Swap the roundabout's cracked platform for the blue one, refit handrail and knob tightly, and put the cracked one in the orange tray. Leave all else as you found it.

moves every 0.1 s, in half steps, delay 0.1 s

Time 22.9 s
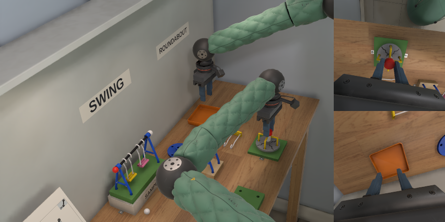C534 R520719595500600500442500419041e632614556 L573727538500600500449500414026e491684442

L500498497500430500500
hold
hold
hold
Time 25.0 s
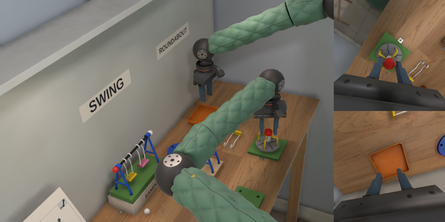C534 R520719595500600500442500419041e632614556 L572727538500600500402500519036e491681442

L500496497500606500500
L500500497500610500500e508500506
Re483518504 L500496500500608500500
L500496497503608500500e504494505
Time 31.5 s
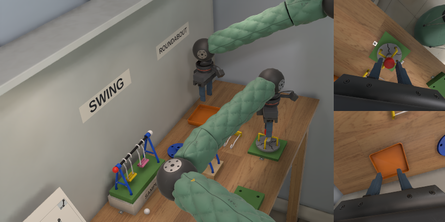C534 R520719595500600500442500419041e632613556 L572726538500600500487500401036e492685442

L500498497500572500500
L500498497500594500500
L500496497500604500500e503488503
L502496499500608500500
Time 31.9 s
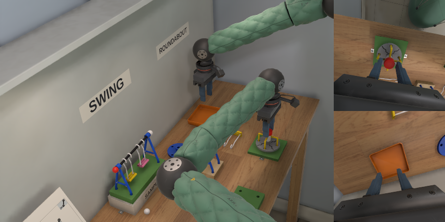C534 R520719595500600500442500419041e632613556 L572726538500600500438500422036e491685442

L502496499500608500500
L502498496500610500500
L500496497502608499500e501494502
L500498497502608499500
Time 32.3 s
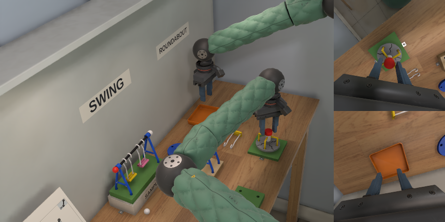C534 R520719595500600500442500419041e632613556 L572726538500600500401500487036e491682442

L500496497500608500500
L500496497500608500500
L500496497500606500500e507500505
L500498497500608500500
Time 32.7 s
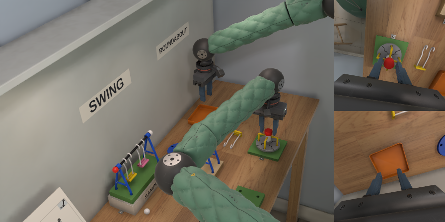C534 R520719595500600500442500419041e632613556 L572726538500600500420501560036e491680442

L502498496503606500500
L502498496502610499500e503496503
L500496497500608500500
L500496500500608500500
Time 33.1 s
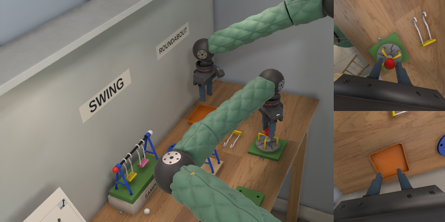C534 R520719595500600500442500419041e632613556 L572726538501600500484500599036e491679441

L502496499501608502500
L500496497503608500500
L500498497500608500500e507498505
L500498497500608500500
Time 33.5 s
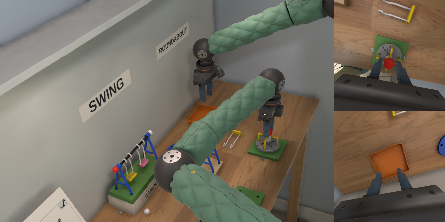C534 R520719595500600500442500419041e632613556 L572726538500600500557500582036e491678442

L502496496500606500500
L502498496502608499500
L500496497502610499500e503502503
L500498497500606500500
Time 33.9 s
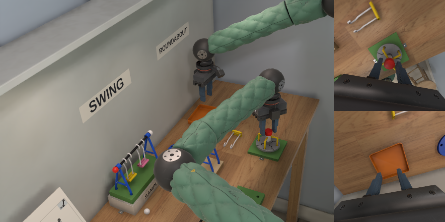C534 R520719595500600500442500419041e632613556 L572726538500600500598500520036e491677442

L500496497500574500500
L502492499500532500500
hold
hold
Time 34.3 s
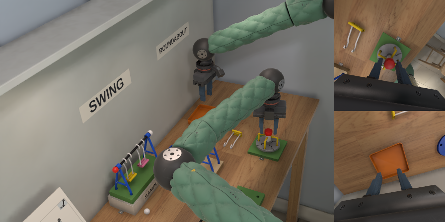C534 R520719595500600500442500419041e632614556 L572726538500600500597500478036e491676442

L500498497500500500480
hold
hold
hold
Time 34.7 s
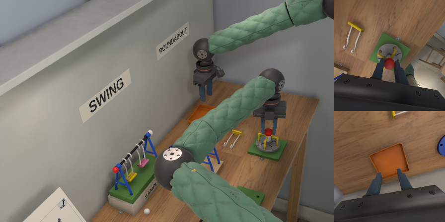C534 R521719595500600500442500419041e632614556 L573726538500600500597500477027e491676442

hold
L500498497500494500500
L500498497500488500500
L500498497500468500500
L500496497500446500500
L500496497500420500500
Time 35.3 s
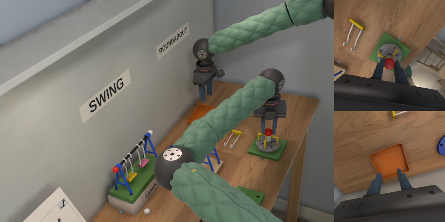C534 R520719595500600500442500419041e632614556 L573726538500600500599500488027e491676442

L500496497501400502500e507510505
L500496497501390502500
L500496497500388500500e504506505
L500496497500386500500
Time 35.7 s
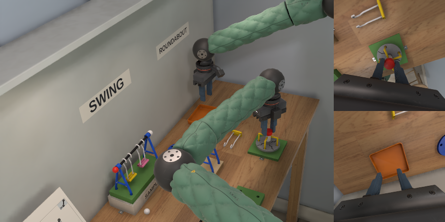C534 R520719595500600500442500419041e632613556 L572726538500600500586500551027e491677442

L500496497500386500500
L500496497500384500500
L500496497500386500500e507508505
L500496497500386500500
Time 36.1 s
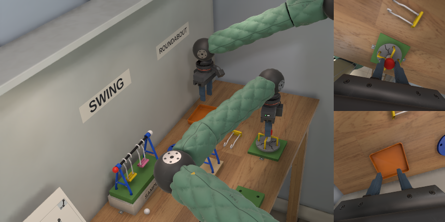C534 R520719595500600500442500419041e633615556 L572726538500600500523500597027e490679442

L500496497500386500500
L500496497500386500500e508512506
L500496497500386500500
L500496497500384500500
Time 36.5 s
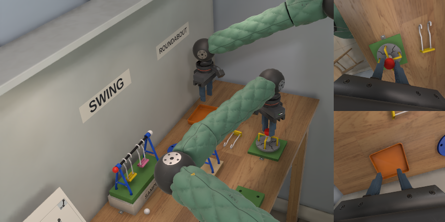C534 R520719595500600500442500419041e632614556 L572726538500600500446500584027e491679442

L500496497500386500500e507512505
L500494497500388500500
L500494497500384500500
L500494497500388500500e505514503
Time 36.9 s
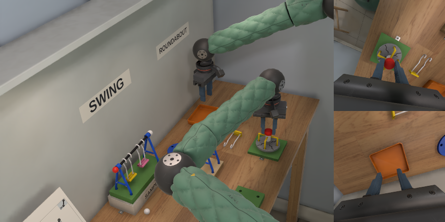C534 R520719595500600500442500419041e632614556 L572726538500600500402500517027e491680442

L499494498500386500500
L499494498500386500500
L499494498502386499500e505514503
L499494498502384499500
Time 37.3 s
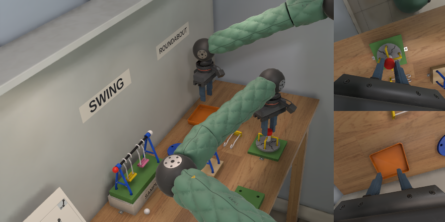C534 R521719595500600500442500419041e633615556 L573726538500600500419500442027e491683442

L499494498500388500500
L500496497500406500500
L500496497500432500500
L500498497500460500500
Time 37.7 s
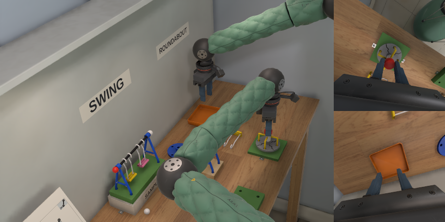C534 R520719595500600500442500419041e632614556 L572726538500600500483500402027e491685442

L500498497501480502500
L500496497501492502500
Le505498503
hold
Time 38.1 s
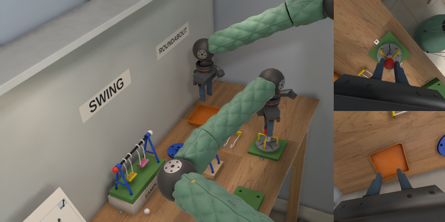C534 R520719595500600500442500419041e632614556 L572726538500600500502500400027e491686442

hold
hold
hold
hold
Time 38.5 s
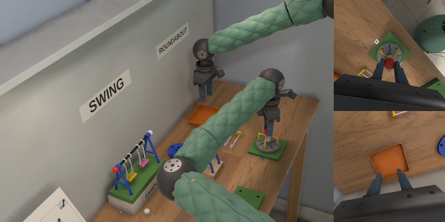C534 R520719595500600500442500419041e632614556 L572726538500600500502500400027e491685442

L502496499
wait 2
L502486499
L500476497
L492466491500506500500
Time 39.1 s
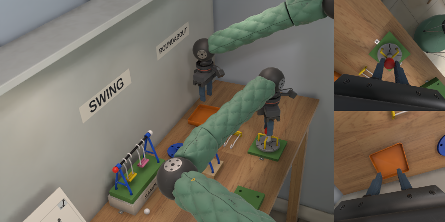C534 R520719595500600500442500419041e632614556 L572725538500600500502500400027e492685442

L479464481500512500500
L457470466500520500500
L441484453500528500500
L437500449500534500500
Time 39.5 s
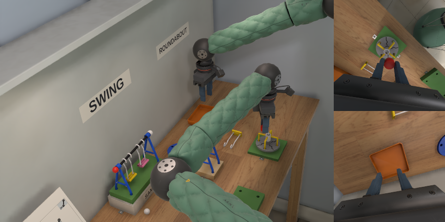C534 R520719595500600500442500419041e632614556 L566719533500600500492500400027e488682439

L441514453500536500500e452510454
L448526458500534500500
L450534461498534501500
L457542466498534501500
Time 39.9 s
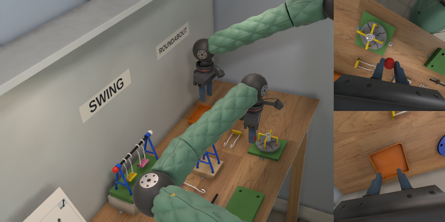C534 R520719595500600500442500419041e633615556 L554723524500600501467501406027e476684428

L462554469500534500500
L472560477499530498500
L481558485500526500500
L492548491500518500500
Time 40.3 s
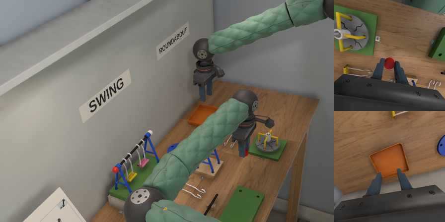C534 R520719595500600500442500419041e633615556 L547734519500600500446500416027e470690420

L498536494500512500500
L500524497
L500518497
L500512497e504506502
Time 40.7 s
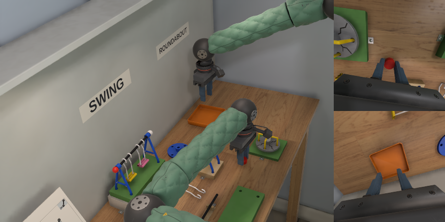C534 R520719595500600500442500419041e633615556 L546742519500600500440500420027e470694419

L500506497
hold
hold
hold
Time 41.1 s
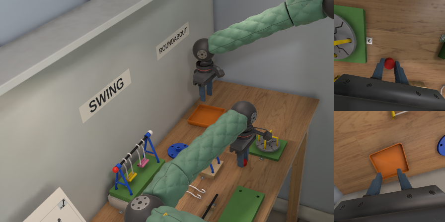C534 R520719595500600500442500419041e632614556 L546744518500600500440500420027e470694418

hold
L500498497500500500525
hold
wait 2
L502496499
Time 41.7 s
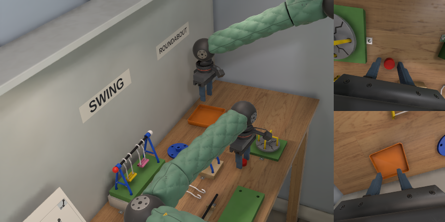C534 R520719595500600500442500419041e632614556 L546744518500600500440500420052e470694418

hold
L500490497
L500480497
L502462499501504502500
L504446499501510502500
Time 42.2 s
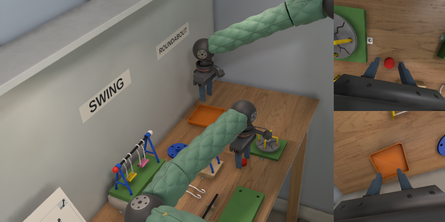C534 R520719595500600500442500419041e632614556 L546742519500600500440500420052e470694419

L508428503500520500500
L516416510500528500500
L530416519500536500500
L545430527500538500500
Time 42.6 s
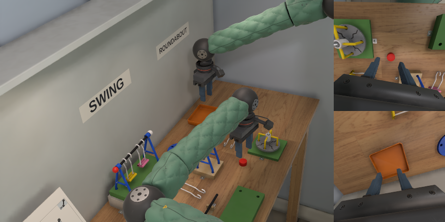C534 R520719595500600500442500419041e633614556 L548729520500600500430500428052e471687421

L556450537500538500500e546472553
Re480516504 L562470541500538500500e553480558
L566488546500538500500e560492559
L569508546502538499500e560504557
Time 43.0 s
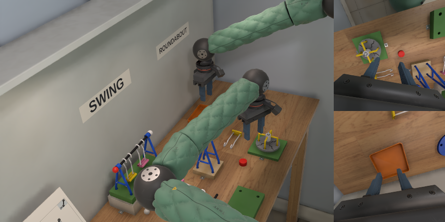C534 R520719595500600500442500419041e632613556 L558718527500600500413500450052e479679431

L562514544503532500500e556508549
L549528532501524502500
L530528519500514500500
L515540505
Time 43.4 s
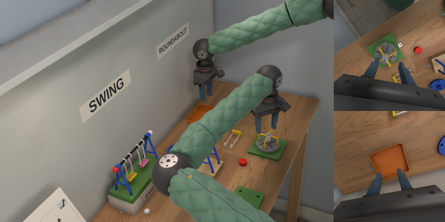C534 R520719595500600500442500419041e632614556 L571722536500600500404500471052e490679441

L504538499502502499500
L500530497
L500518497
L502510499
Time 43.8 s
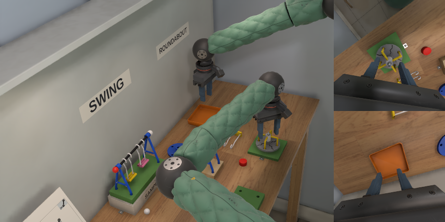C534 R520719595500600500442500419041e632614556 L572730538500600500404500474052e491684442

L502504499
hold
hold
hold
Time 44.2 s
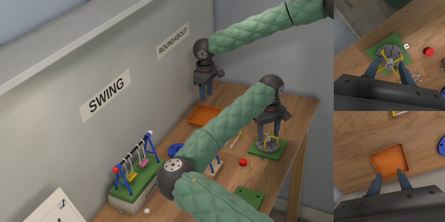C534 R520719595500600500442500419041e632614556 L573732538500600500404500474052e491685442

L500496497500500500466
hold
hold
hold
hold
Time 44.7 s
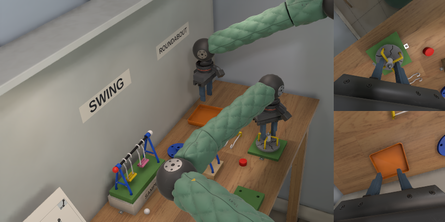C534 R520719595500600500442500419041e632614556 L573732538500600500404500474028e491685442

hold
L500492497
L500482497
L500468497
L503456497
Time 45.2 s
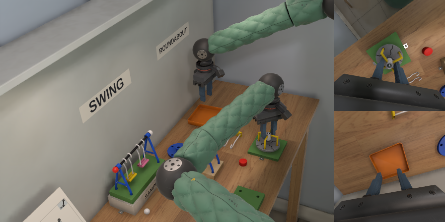C534 R520719595500600500442500419041e632614556 L572730538500600500404500474027e491685442

L503448497
L500444497e505470506
L499444498e504468505
L496446498e507476505
